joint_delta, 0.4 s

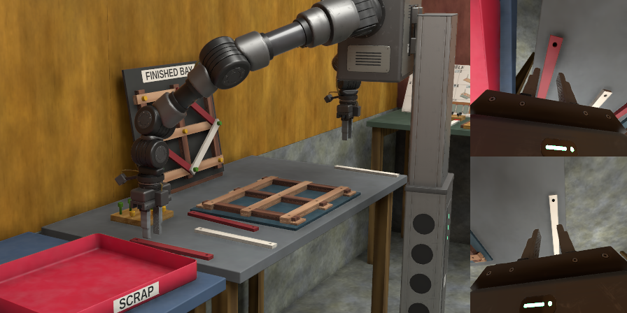R joints 73 82 -120 128 -51 -29 -47, 238 -458 932, -1 0 -100, -10 -99 0, 33. L joints 70 45 -123 49 -43 17 -86, 511 568 841, 0 0 -100, -19 -98 0, 34. Torso joints 904. Base. Camera -352 2195 1432, 35 -91 -21, -93 -36 0

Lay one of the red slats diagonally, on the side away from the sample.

R501512504493500506499500 L500500500499500500500500 B500500500
